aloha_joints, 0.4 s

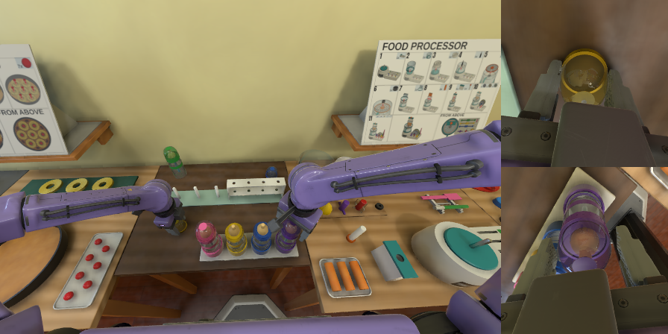R joints 150 34 41 138 -40 -64 133, 329 -131 161, 0 0 -100, -70 -72 0, 70. L joints 118 60 38 122 -73 -71 -21, 410 264 21, 0 0 -100, -99 11 0, 51. Torso joints 786. Base. Camera 130 -3 641, 68 -2 -74, -4 -100 0
[2.059, 1.051, 0.672, 2.128, -1.273, -1.236, -0.363, 0.54, 2.624, 0.589, 0.707, 2.403, -0.702, -1.119, 2.322, 0.74, 0.786, 0.000, 0.000, 0.000]

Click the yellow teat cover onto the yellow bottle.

[2.182, 1.093, 0.684, 2.167, -1.143, -1.358, -0.358, 0.43, 2.676, 0.611, 0.771, 2.214, -0.464, -1.353, 2.226, 0.74, 0.786, 0.000, 0.000, 0.000]
